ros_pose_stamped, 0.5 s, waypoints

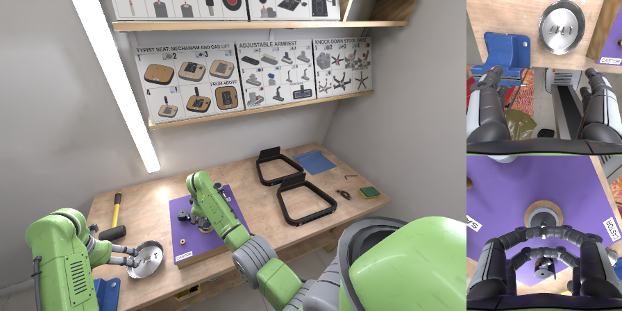R 550 -73 129, 1 6 -100, -72 69 3, 1, tips 18 -9 130, 18 8 131, -18 4 129, -18 -6 129. L 445 253 226, 0 0 -100, 0 -100 0, 126, tips 18 74 147, 18 -74 147, -18 -74 147, -18 74 147. Base. Camera 112 -34 850, 71 -31 -63, -40 -92 0
right_pose: {position: {x: 0.5501, y: -0.0728, z: 0.1290}, orientation: {x: -0.393, y: 0.919, z: 0.023, w: 0.017}}
right_gripper: {position: 0.0012}
right_thumb: {thumb_x: 0.0185, thumb_y: -0.0087, thumb_z: 0.1304}
right_index: {index_x: 0.0184, index_y: 0.0085, index_z: 0.1314}
right_middle: {middle_x: -0.0184, middle_y: 0.0039, middle_z: 0.1291}
right_ring: {ring_x: -0.0184, ring_y: -0.0062, ring_z: 0.1288}
left_pose: {position: {x: 0.4450, y: 0.2532, z: 0.2262}, orientation: {x: 1.000, y: 0.000, z: -0.001, w: 0.000}}
left_gripper: {position: 0.1261}
left_thumb: {thumb_x: 0.0184, thumb_y: 0.0740, thumb_z: 0.1466}
left_index: {index_x: 0.0184, index_y: -0.0741, index_z: 0.1465}
left_middle: {middle_x: -0.0184, middle_y: -0.0741, middle_z: 0.1465}
left_ring: {ring_x: -0.0184, ring_y: 0.0741, ring_z: 0.1465}
base: {forward: 0.0000, left: 0.0000, turn_left: 0.000}

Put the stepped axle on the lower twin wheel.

right_pose: {position: {x: 0.5504, y: -0.0725, z: 0.1071}, orientation: {x: -0.395, y: 0.918, z: 0.025, w: 0.019}}
right_gripper: {position: 0.0000}
right_thumb: {thumb_x: 0.0184, thumb_y: 0.0086, thumb_z: 0.1165}
right_index: {index_x: 0.0184, index_y: -0.0215, index_z: 0.1044}
right_middle: {middle_x: -0.0184, middle_y: -0.0201, middle_z: 0.1080}
right_ring: {ring_x: -0.0184, ring_y: 0.0184, ring_z: 0.1088}
left_pose: {position: {x: 0.4445, y: 0.2535, z: 0.2264}, orientation: {x: 1.000, y: 0.000, z: 0.000, w: 0.000}}
